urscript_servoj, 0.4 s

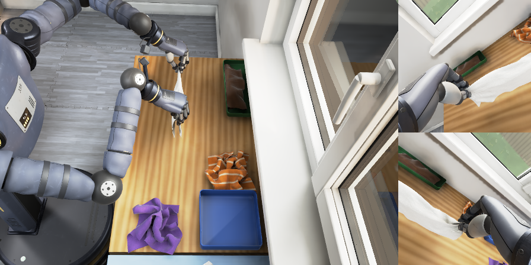R joints 63 0 -61 95 17 -102 65, 560 89 912, 14 3 -99, 99 1 14, 0, tips 14 37 125, 21 50 125, 4 49 126, -12 47 122, -27 49 109. L joints 72 70 -69 117 53 -64 52, 557 305 913, 14 -3 -99, -99 -1 -14, 0, tips 15 -37 125, 21 -50 126, 5 -47 125, -12 -47 122, -27 -49 110. Torso joints 591. Base. Camera 577 -668 1846, 4 59 -80, 100 0 5
servoj([1.1019, -0.0085, -1.0611, 1.6572, 0.2902, -1.7853, 1.1265]) # right
rq_move(255) # right
set_thumb([0.014, 0.037, 0.125]) # right
set_index([0.021, 0.050, 0.125]) # right
set_middle([0.004, 0.049, 0.126]) # right
set_ring([-0.012, 0.047, 0.122]) # right
set_little([-0.027, 0.049, 0.109]) # right
servoj([1.2590, 1.2267, -1.2066, 2.0420, 0.9286, -1.1256, 0.9113]) # left
rq_move(255) # left
set_thumb([0.015, -0.037, 0.125]) # left
set_index([0.021, -0.050, 0.126]) # left
set_middle([0.005, -0.047, 0.125]) # left
set_ring([-0.012, -0.047, 0.122]) # left
set_little([-0.027, -0.049, 0.110]) # left
set_torso([0.591])
set_base([0.000, 0.000, 0.0000])

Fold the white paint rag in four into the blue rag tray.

set_thumb([0.020, 0.078, 0.102]) # right
set_index([0.018, 0.026, 0.113]) # right
set_middle([0.005, 0.038, 0.119]) # right
set_little([-0.028, 0.049, 0.109]) # right
rq_move(254) # left
set_thumb([0.020, -0.079, 0.102]) # left
set_index([0.018, -0.026, 0.113]) # left
set_middle([0.005, -0.036, 0.119]) # left
set_little([-0.027, -0.050, 0.109]) # left
set_base([0.000, 0.000, 0.0001])
